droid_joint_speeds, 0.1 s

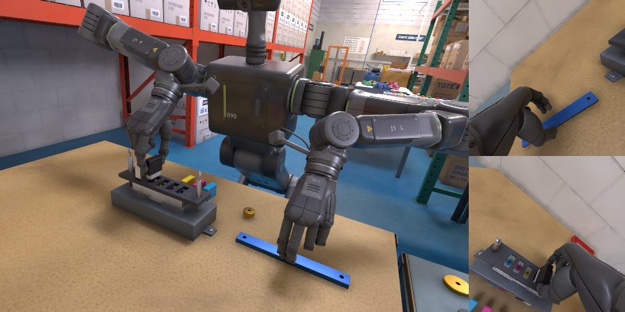R joints 128 25 -107 116 73 -76 95, 486 -36 918, 0 0 -100, 100 -1 0, 21, tips 14 22 124, 14 72 125, 7 45 63, -10 43 56, -22 42 51. L joints 106 73 -99 126 57 -65 61, 478 284 835, 0 0 -100, -100 2 0, 33, tips 15 -23 124, 23 -71 125, 6 -71 125, -10 -40 66, -22 -39 60. Torso joints 174. Base. Camera 884 333 1161, -84 -38 -38, -44 89 9

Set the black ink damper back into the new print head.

[-0.01, -0.01, -0.01, 0.00, -0.02, 0.00, 0.02, 0.94, 0.000, 0.000, 0.000, 0.000, 0.000, 0.000, 0.000, 0.000, 0.000, 0.000, 0.000, 0.000, 0.000, 0.000, 0.000, 0.00, 0.00, 0.00, 0.00, 0.00, 0.00, 0.00, 0.65, 0.000, 0.000, 0.000, 0.000, 0.000, 0.000, 0.000, 0.000, 0.000, 0.000, 0.000, 0.000, 0.000, 0.000, 0.000, 0.000, 0.000, 0.000, 0.00]
